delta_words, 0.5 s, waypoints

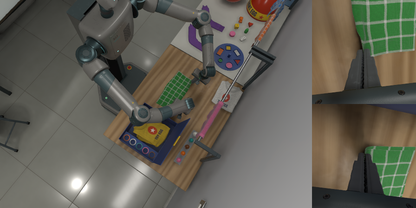R 157 1557 449, -23 96 16, -80 -28 53, 2. L 304 1557 670, -23 96 15, -80 -27 53, 2. Base. Camera 1586, 1 95 30, 100 -1 0

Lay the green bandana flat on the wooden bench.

R right 2 down 1 away 1 open 1 L right 2 near 1 open 2 B500500500
